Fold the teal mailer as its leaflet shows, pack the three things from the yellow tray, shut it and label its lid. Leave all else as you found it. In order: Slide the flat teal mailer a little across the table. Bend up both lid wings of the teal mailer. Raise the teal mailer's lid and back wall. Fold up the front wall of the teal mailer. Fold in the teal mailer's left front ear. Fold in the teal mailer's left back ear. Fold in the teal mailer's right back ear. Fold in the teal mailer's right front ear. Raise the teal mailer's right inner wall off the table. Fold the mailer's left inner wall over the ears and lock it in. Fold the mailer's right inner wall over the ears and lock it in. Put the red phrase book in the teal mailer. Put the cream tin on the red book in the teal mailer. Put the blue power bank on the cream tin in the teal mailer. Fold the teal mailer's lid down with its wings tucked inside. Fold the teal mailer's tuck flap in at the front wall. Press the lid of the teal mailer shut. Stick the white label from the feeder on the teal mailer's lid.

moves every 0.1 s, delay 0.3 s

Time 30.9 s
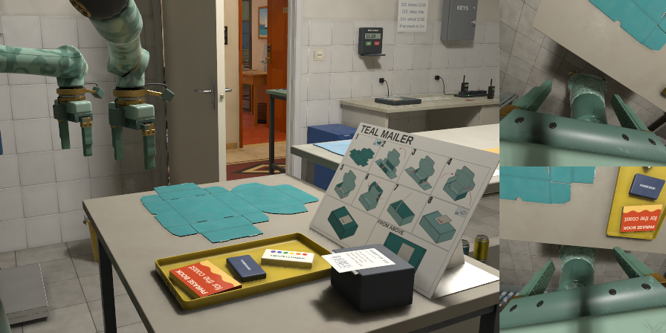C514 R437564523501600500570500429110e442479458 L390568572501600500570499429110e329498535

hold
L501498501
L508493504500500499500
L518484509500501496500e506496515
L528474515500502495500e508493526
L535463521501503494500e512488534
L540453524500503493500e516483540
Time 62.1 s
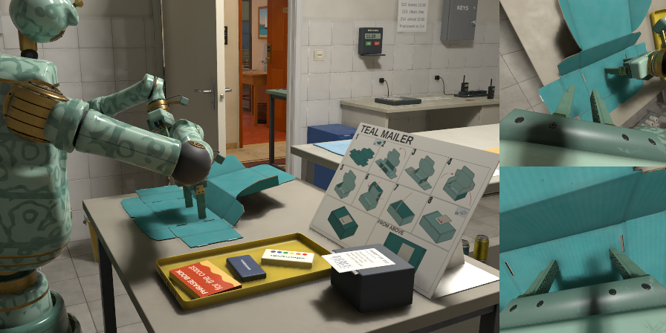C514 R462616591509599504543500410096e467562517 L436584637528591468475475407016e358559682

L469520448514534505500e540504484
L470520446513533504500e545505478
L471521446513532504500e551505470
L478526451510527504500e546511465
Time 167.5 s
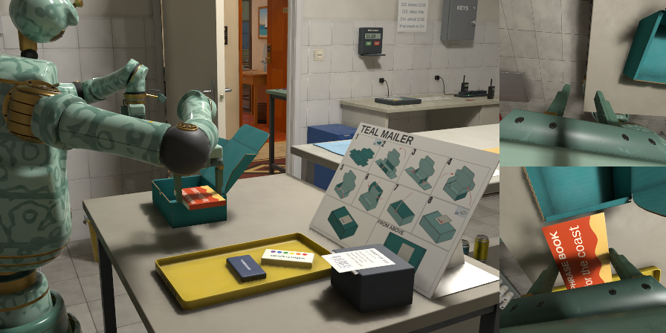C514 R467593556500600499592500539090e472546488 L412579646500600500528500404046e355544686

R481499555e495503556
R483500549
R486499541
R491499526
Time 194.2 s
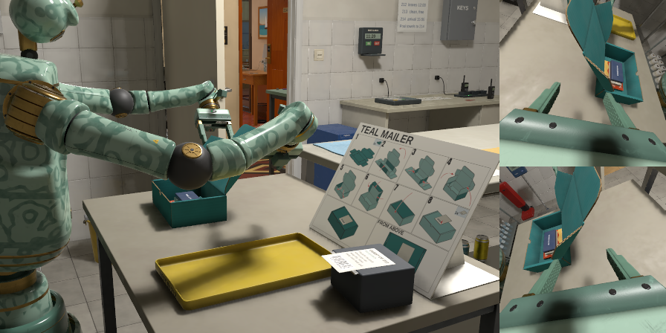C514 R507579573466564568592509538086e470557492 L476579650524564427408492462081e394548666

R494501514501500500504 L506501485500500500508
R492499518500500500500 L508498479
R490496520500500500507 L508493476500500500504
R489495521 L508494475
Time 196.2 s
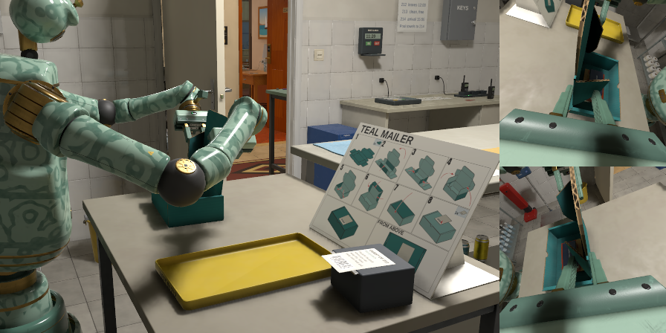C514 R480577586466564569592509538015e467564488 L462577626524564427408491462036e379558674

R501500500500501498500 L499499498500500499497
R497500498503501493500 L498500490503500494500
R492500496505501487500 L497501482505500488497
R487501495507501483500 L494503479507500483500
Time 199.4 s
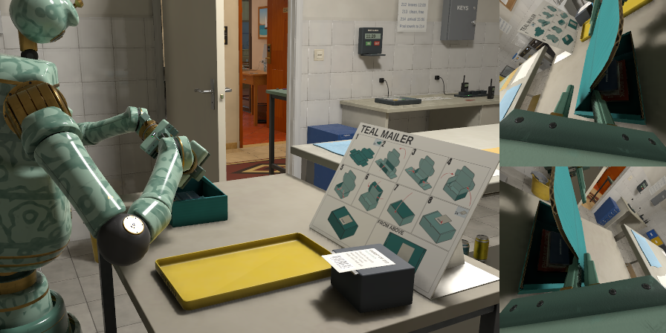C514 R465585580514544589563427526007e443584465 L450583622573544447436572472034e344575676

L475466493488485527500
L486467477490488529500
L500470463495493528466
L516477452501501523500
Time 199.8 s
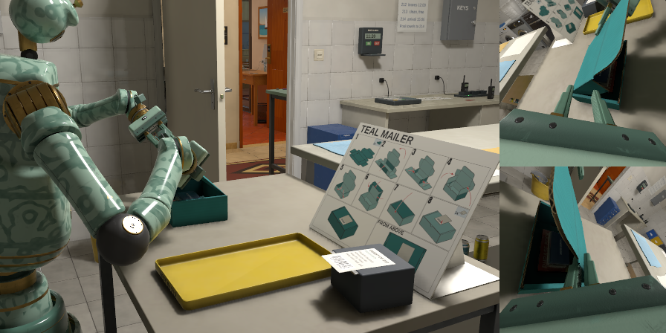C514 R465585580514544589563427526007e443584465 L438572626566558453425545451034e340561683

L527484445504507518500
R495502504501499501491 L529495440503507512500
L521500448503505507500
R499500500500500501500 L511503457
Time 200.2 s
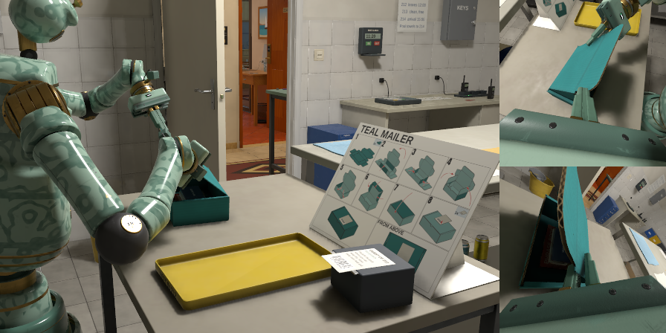C514 R465585580515544589563427526008e443584464 L443562607543577453415516450000e373550680

L507505465
L503504479500500500500
hold
hold
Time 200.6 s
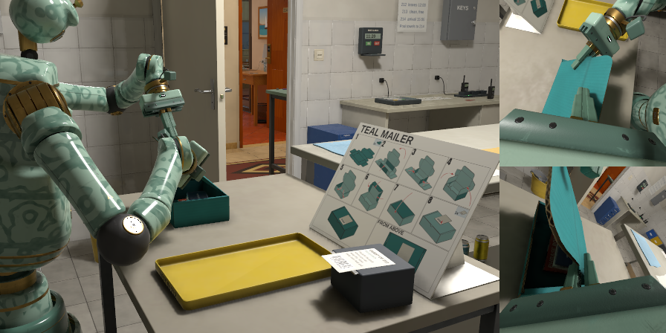C514 R465585580515544589562426527007e443584465 L449563589535581453412511454000e391547669

L500500500
L499501499
L496508495
L492516491
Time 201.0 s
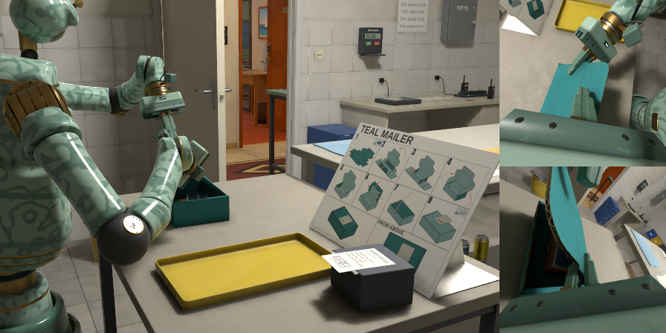C514 R465585580515544589562426527007e443584465 L450564587535581453412511454000e393547668

L488523490500501500500
L487528493
L491532496e491527498
L497532499
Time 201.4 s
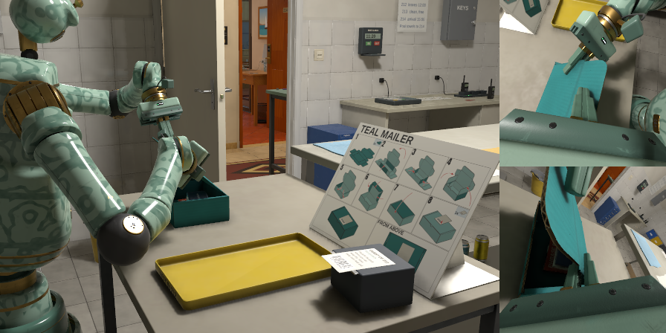C514 R465585580514544589562426527007e443584464 L447569584535581453412512454000e392551667

L506527502
L512523505
L509516504
L505509502
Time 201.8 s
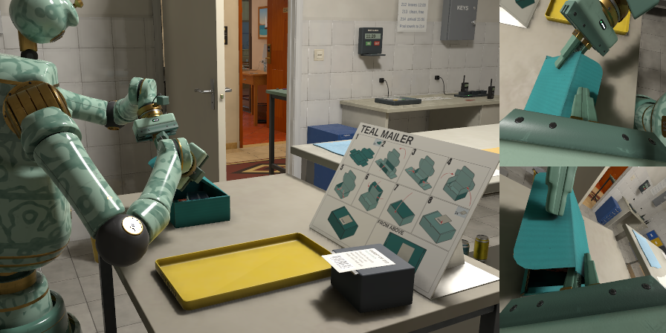C514 R465587580514545588561426528008e443584464 L446579584536580453412512454000e389560667

hold
hold
R494506498505500492500 L498512500500501500500
R490513497508500483500 L496522499500502500500
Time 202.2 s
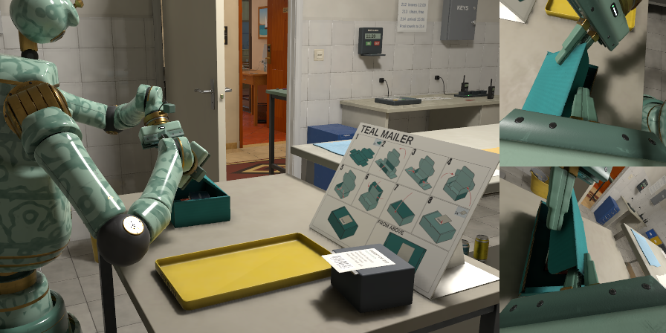C514 R466585580515544588562426526007e443584465 L448583585535581453412511455000e388562666

R489517496509500480500 L494526498501502500500
R490516497508499481500 L494523498
R492511498505499489500 L497515499
R494505498
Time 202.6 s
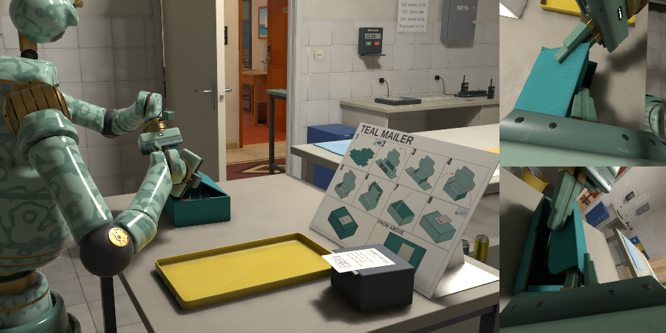C514 R464589579524531592544412518007e432590461 L447590584533581452410511457000e386567665

R495502499500499501500 L502500501
hold
hold
L492492504
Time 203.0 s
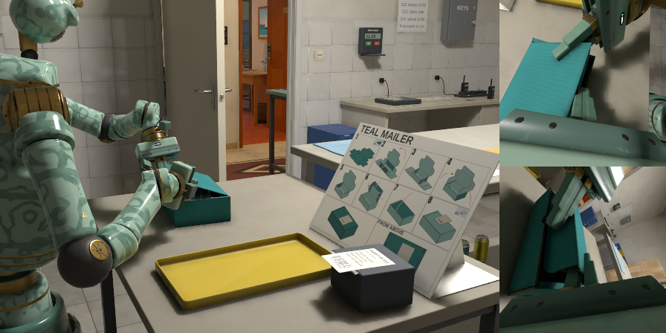C514 R463592579528524593534407514007e427592460 L445594583533581452410511457000e384569665

L483482507
L486469513
L496464518
L515476521
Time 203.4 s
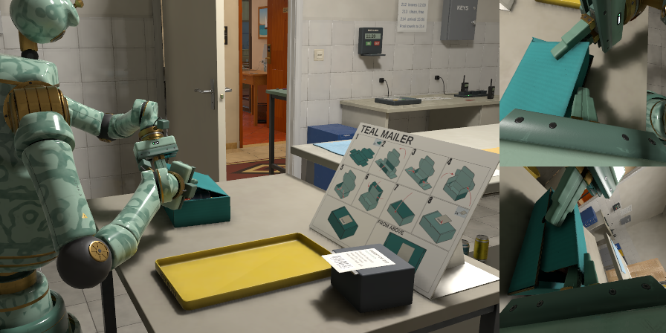C514 R462592579527524593534407514007e427592460 L442591585533581452410511457000e383567668

L529493520502500501500
L525510514509502503500
R499502499500499501519 L513519507515503505500e522492487
R499503498 L504515502512502504500e516495489
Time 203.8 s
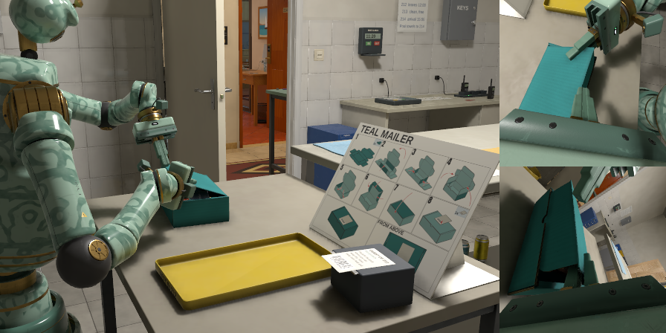C514 R462592579527524593534407515007e427592459 L446582593533582453410511457000e383559671

R500503495 L501506501
R503501483500500501500
R507500468
R509500461
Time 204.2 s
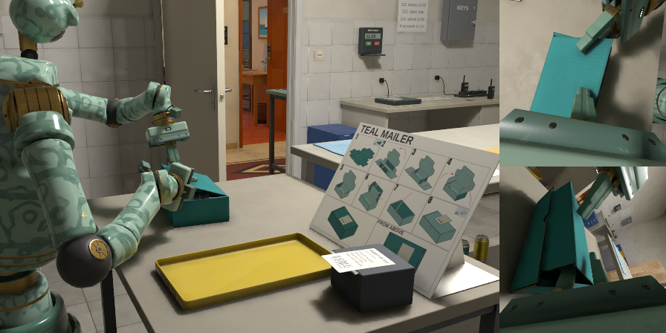C514 R462593578526525593534407515026e427591458 L450587595527590465409513462000e389557667

R509500463 L499502500
R506499477 L498509499
L496517498
L496521499
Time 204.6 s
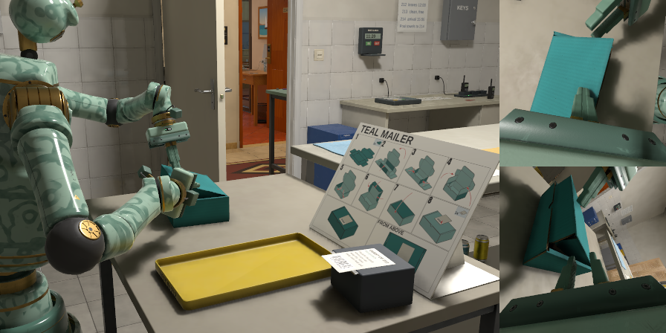C514 R465593563526525593535408515026e428574443 L450587595527590465409513461000e389557668

L496520499
R500500500 L497518499
L497515499
L498509500
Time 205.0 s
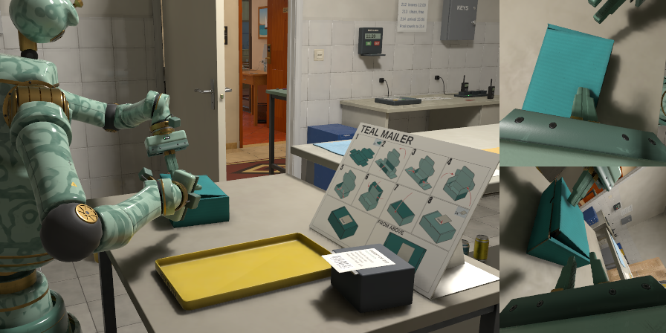C514 R466593561526525593535408515026e429571442 L449595594528590465409513461000e387562667

hold
hold
hold
hold
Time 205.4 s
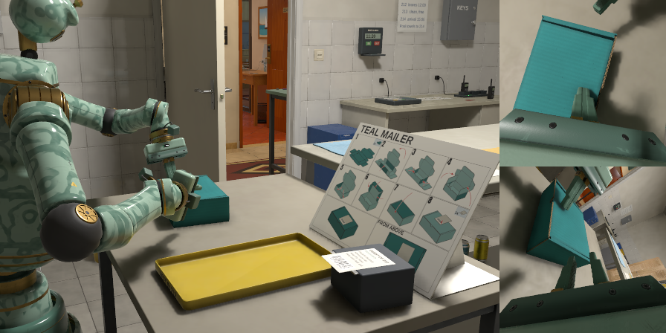C514 R466593561526525593535408515026e429571442 L448598594528589465409513461000e386564667

hold
R499499500
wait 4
Re506493499
Re511488499
R500499500e511487499
Re510488499
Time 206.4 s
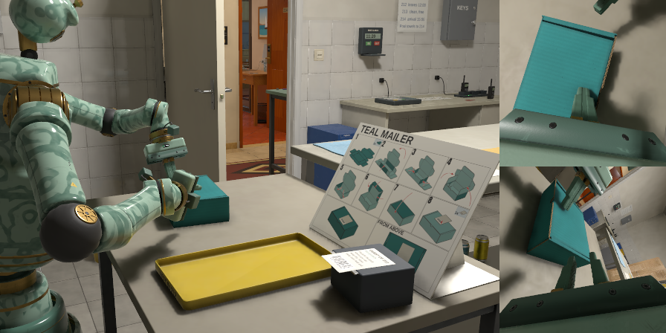C514 R465593561526525593535407515026e430571441 L448598594528589465409513461000e386564667

Re509489500
Re508490500
Re508490500
Re508490501
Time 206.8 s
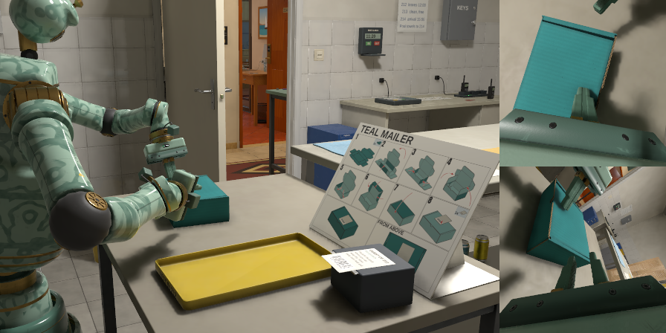C514 R465593561526525593535407515026e434565441 L448598594528589465409513461000e386564667

Re508490501
Re508490501
Re509489502
Re509489502
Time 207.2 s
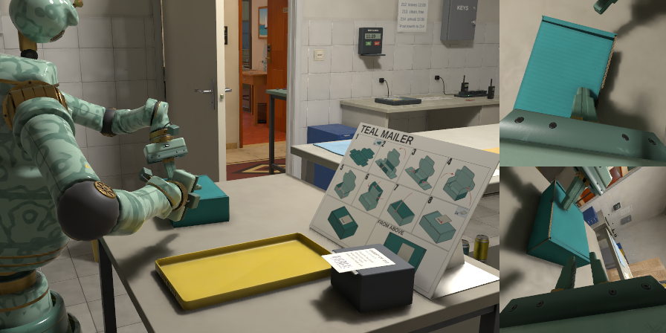C514 R465593561526525593535407515026e437561441 L448598594528589465409513461000e385564667

Re510487502
Re510488503
Re509488503
Re510487504
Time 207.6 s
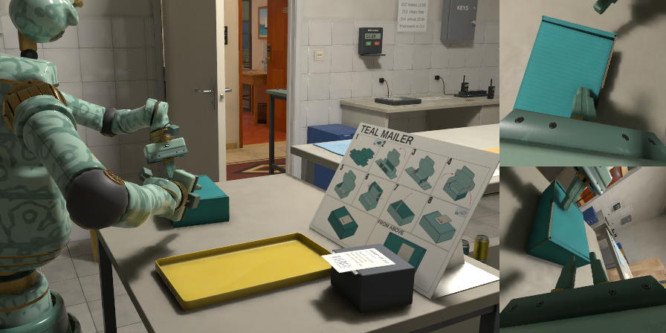C514 R465593561526525593535407515026e441556442 L448598594528589465409513461000e386564667

hold
R500500500
hold
hold
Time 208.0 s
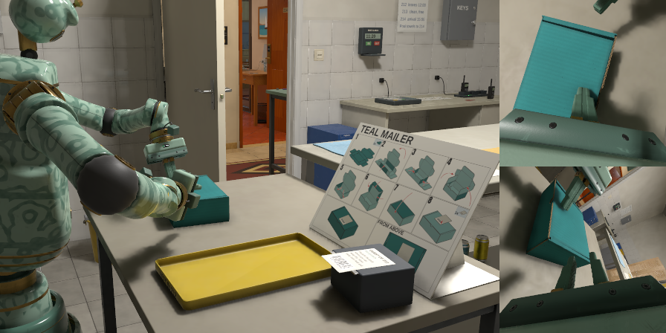C514 R465593561526525593535407515026e445552443 L448598594528589465409513461000e386564667

R499487498500501500508 L498490501
R500474493 L497478505501500501510
R506468481500502499500 L492472522501499501500
R513471470500504498500 L485475539502497501500
R519483465499506497500 L482480546502497501500
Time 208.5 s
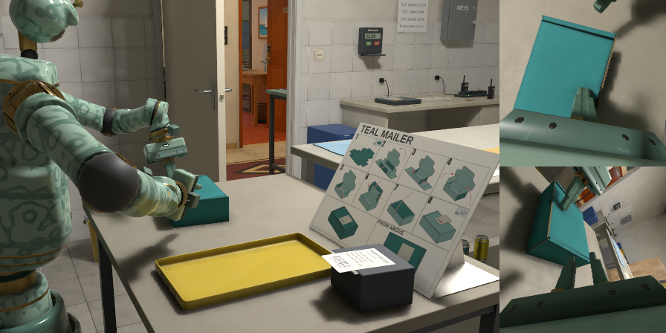C514 R466589561526525593535408515034e444548441 L448596595528589465409513461000e386561668

R524496462499507497500 L482485546502497501500
R529502458500508497500 L483486548502497502500e464488520
R531504453500509497500 L481485552502497502500
R532504450499509496500 L479485555502497501500
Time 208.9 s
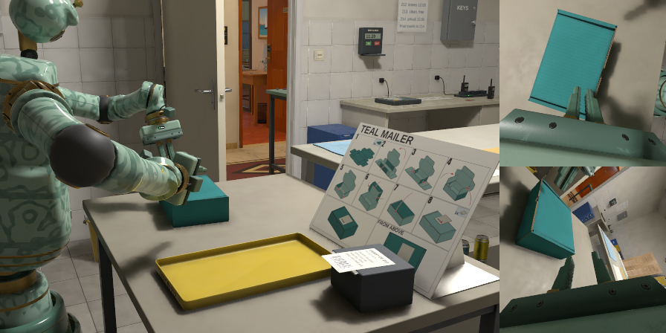C514 R472580548533525591533407514034e435535433 L442586610528591468410513458010e374553678

R533504449499509496500e484486494 L478485557503497501500
R533504450500509496500 L480485552503497501500
R534504449500510496500 L483487546502497501500
R534504449499510496500 L488491533501498501500
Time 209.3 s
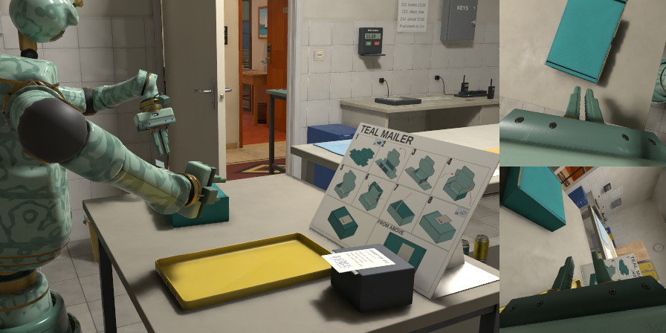C514 R486581527546524585529405511034e427527430 L434580633528592472412513455010e356547686

R534504449499510496500 L494496515501499501500
R534504449499510496500 L499499504
R534504449499511496500
R534503450499511496500
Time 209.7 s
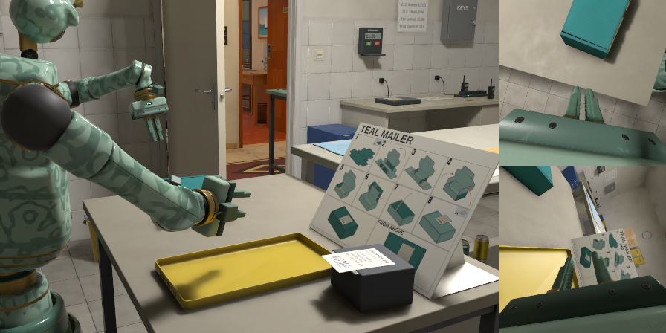C514 R500583505559522578525404508034e425524429 L427575650528593475413513452010e346543687

R534504450499510496500
R532504451499509496500
R531504454499509496500
R523502466500508497500
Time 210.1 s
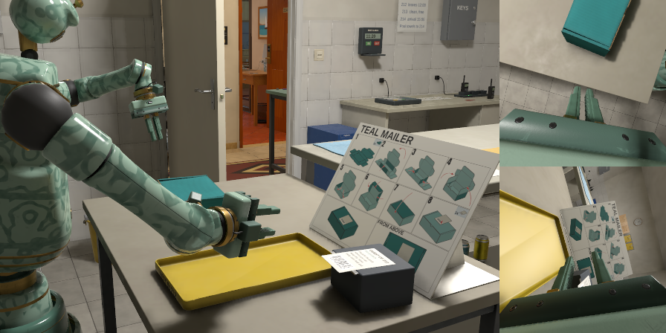C514 R515585484570519568520402506034e427525430 L427575650528593476413513452010e346543687

R511501484
hold
hold
hold
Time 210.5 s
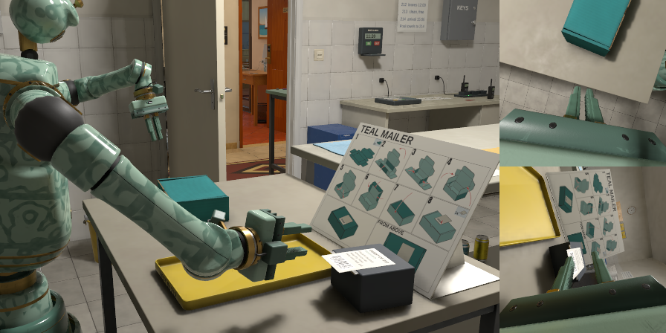C514 R526586467578516560516401505034e429529431 L427575650527593476413513452010e346543687

R504513500
R509526500
R517528503
R523521505
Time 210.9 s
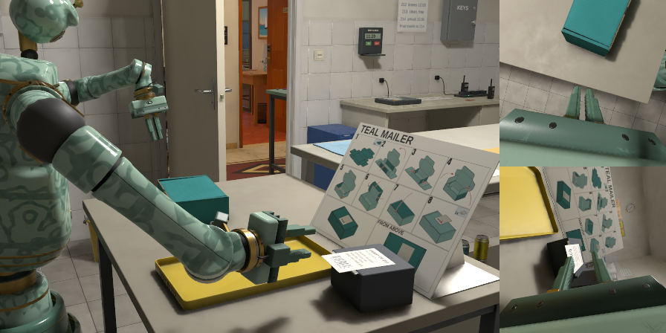C514 R526587466579516560516401505034e430531431 L427575650527593476413513452010e346543687

R524511506
R521503506
R512499503
R504499501
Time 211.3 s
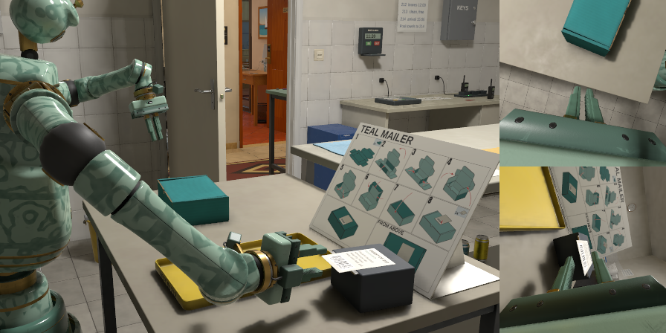C514 R534598468578516560516401505034e438542436 L427575650527593476413513452010e346543687

R500499500
R499499500500500500466
hold
hold
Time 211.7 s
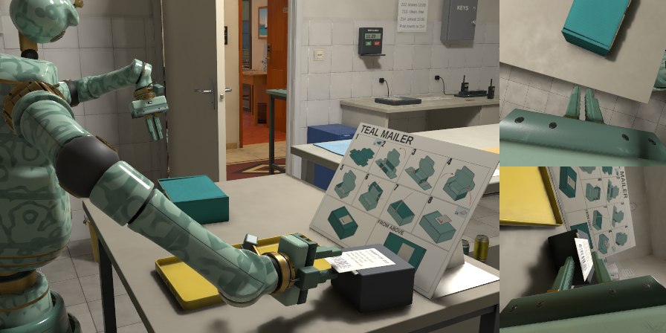C514 R539598469579516560516401505034e439544437 L427575650527593476413513452010e346543687

hold
hold
hold
R499493500
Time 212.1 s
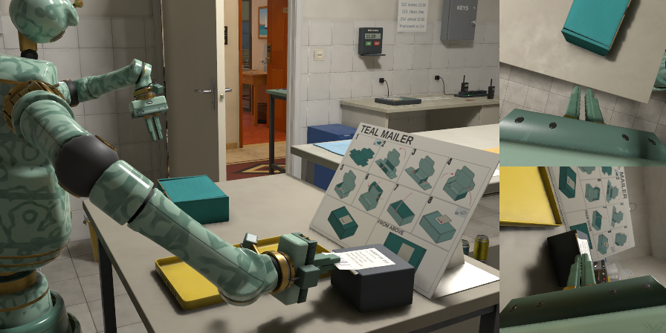C514 R539597469579516560516401505000e439544437 L427575650527593476413513452010e346543687

R497485499
R492477498
R486474496
R482473495
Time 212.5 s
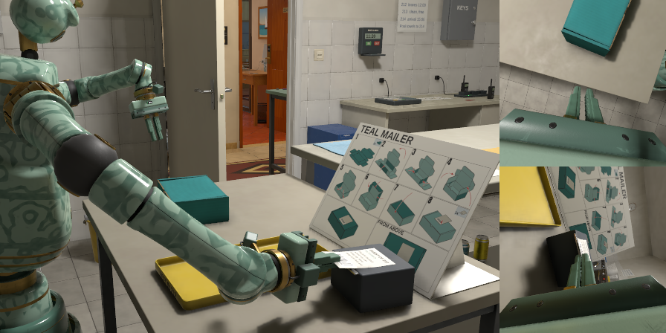C514 R539595469579516560516401505000e438541436 L428575650527593476413513452010e346543687

R478473497
R475475508500498500500e477477490
R474479522500497500500
R478487537500496500500
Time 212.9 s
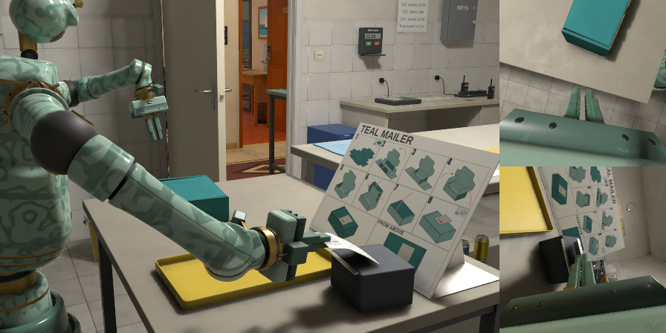C514 R531583468579516559517401505000e431530431 L427575650527593476413513452010e346543687

R482496547500495500500
R484499552500494500500
R484499551500494500500
R484499551500495500500
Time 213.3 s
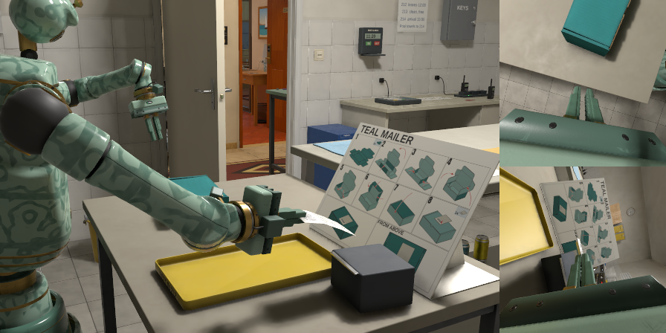C514 R522578482576516563516402506000e425526429 L427575650527593476413513452010e346543687

R484499551500495500500
R483499552500494500500
R483500551500494500500
R484500551500495500500
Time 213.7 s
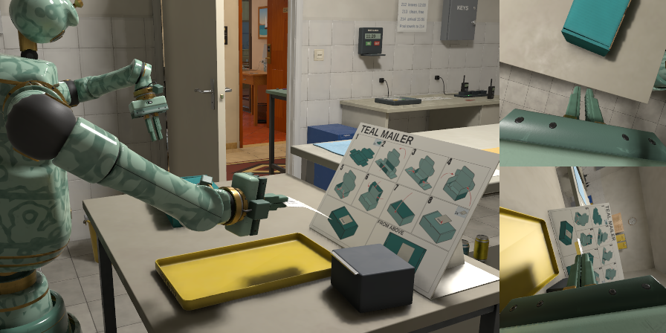C514 R515577504571516569516402507000e428529430 L427575650527593476413513452010e346543687

R484499551500495499500
R484499551500495500500
R484499551500495500500
R484499551499495500500
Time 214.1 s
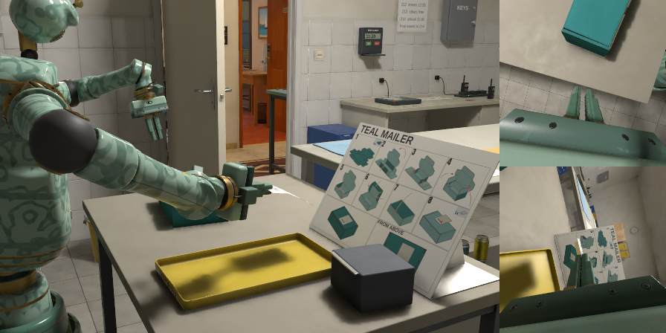C514 R508577526565516574515401508000e435535433 L427575650527593476413513452010e346543687

R483500551499495500500e526519522
R483500550500495500500e528516526
R484499550500495500500
R484499550500495500500
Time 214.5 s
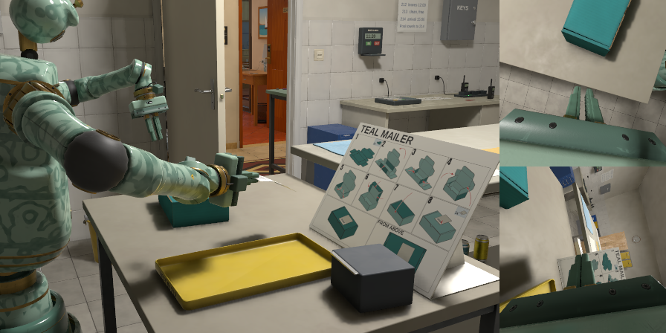C514 R501577548559516579515402509000e445544441 L427575650527593476413513452010e346543687

R484499551500495500500
R484500550500495500500
R484499550499495500500
R484499550500495500500e522508543
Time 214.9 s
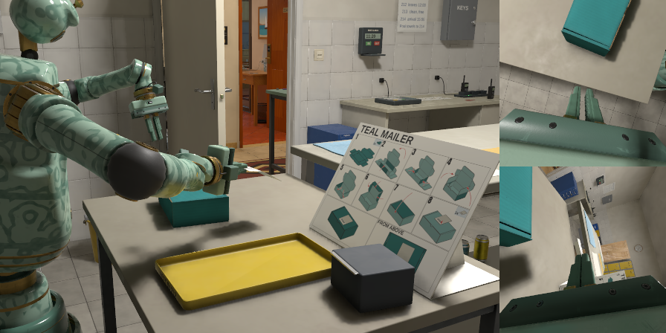C514 R494577571553516583514402510000e457551455 L427575650527593476413513452010e346543687

R484499550500495500500
R483499551500495500500
R483499551500495500500
R484499550500495500500
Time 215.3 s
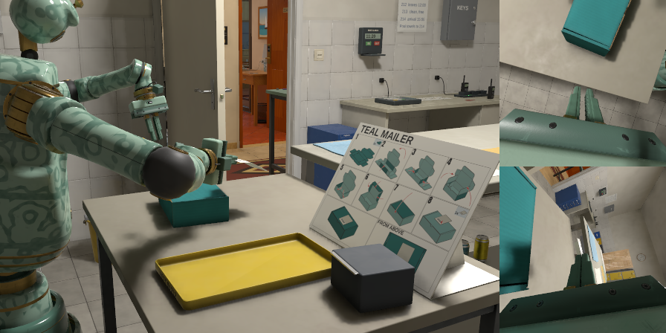C514 R488577593547516587513402511000e466555474 L427575650527593476413513452010e346543687

R485499546500495500500e507501545
R490499528
R496499509
hold
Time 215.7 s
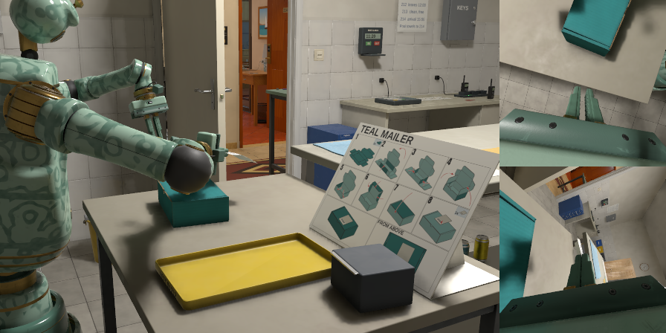C514 R481577614540516590512402512000e470558494 L427575650527593476413513452010e346543687

R500499499
hold
B497503495
B493510487
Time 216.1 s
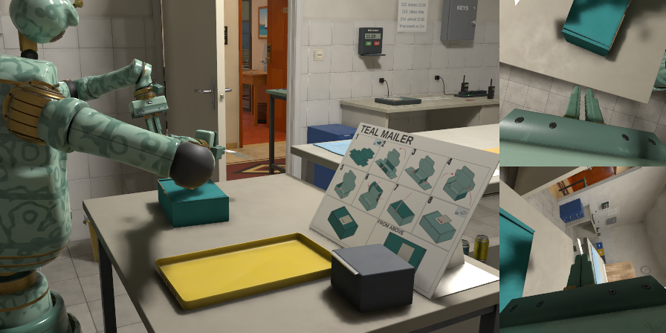C514 R480577617540516590512402512000e470558496 L427575650527593476413513452010e346543687

B488517477
B484523469
B480529461
B477533455
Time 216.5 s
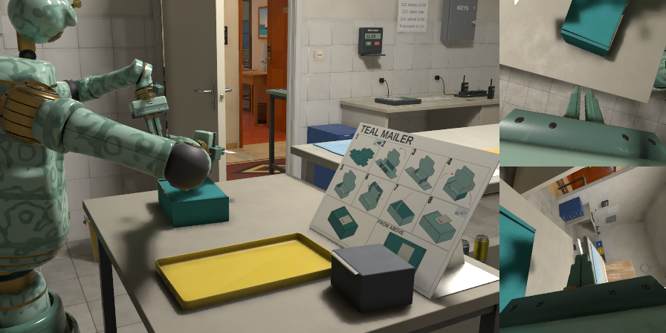C514 R478577614543516589513402512000e464558494 L427575649526593475412513455010e347543689

B474537450
B473540446
B472542444
B472541446
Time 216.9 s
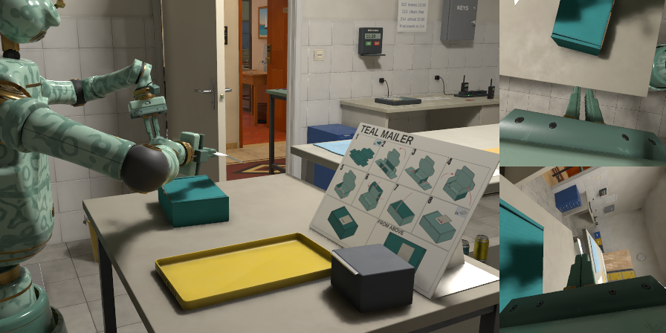C514 R472577605554516583514402510000e442558488 L425575646523593472407513467010e351543697

B473539448
B475536451
B478532456
B481528462
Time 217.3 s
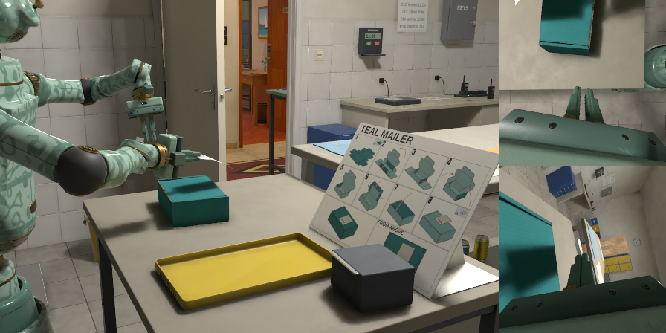C514 R461577595567516573516402508000e413558485 L422575644518593468402513483010e358543705

B484522470
B488516479
B494509488
hold
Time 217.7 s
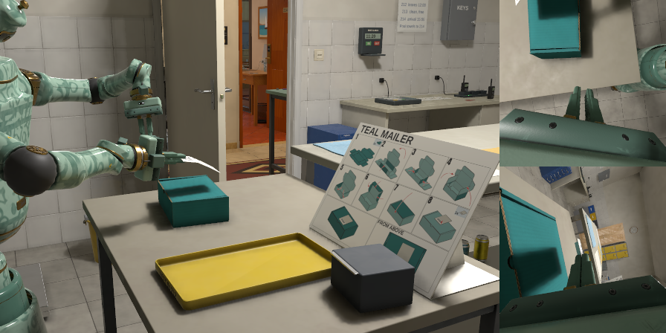C514 R453577589575516564516402506000e393558485 L420575642514593466401513494010e363543711

hold
hold
hold
hold
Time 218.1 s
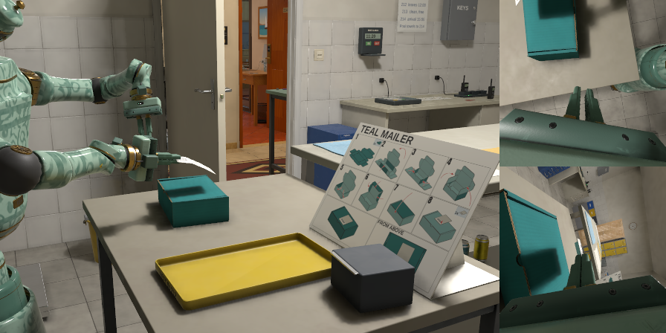C514 R452577588576516563517402505000e389558485 L420576642514593466401513496010e365543712

hold
R500506500 L512503489500497500500
R499512501 L526506479500495500500
R500517500 L536509471500493500500
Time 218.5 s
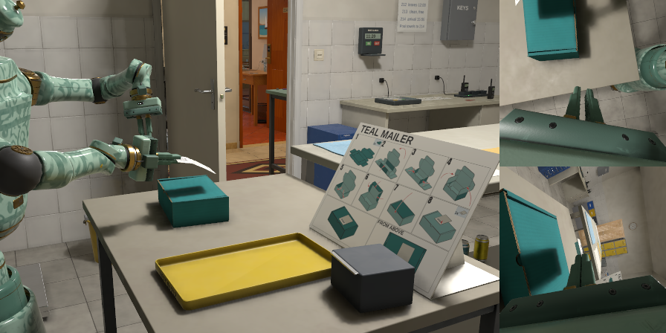C514 R452577588576516563517402505000e389558485 L420575642514593466401513496010e365543712

R501519500 L539510468500492499500
R500519501 L540509467500492499500
R499518501 L540509467500491499500
R498516499 L541510467500491499500
